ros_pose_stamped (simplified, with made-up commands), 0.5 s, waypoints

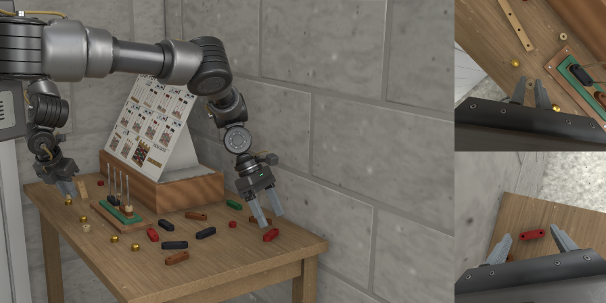R 591 -484 56, 1 -47 -88, -100 -3 0, 79. L 447 85 56, 47 8 -88, 17 -98 0, 19. Camera -582 -1118 589, 81 53 -26, 54 -84 -1
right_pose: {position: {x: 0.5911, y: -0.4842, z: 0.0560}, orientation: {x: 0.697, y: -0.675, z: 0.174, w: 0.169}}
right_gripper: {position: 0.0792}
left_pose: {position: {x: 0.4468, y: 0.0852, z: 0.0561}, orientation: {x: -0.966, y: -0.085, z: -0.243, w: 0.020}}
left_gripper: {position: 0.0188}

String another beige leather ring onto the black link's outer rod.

right_pose: {position: {x: 0.5911, y: -0.4842, z: 0.0561}, orientation: {x: 0.697, y: -0.675, z: 0.174, w: 0.169}}
left_pose: {position: {x: 0.5191, y: -0.0014, z: 0.1619}, orientation: {x: -0.947, y: 0.207, z: -0.238, w: -0.052}}
left_gripper: {position: 0.0088}
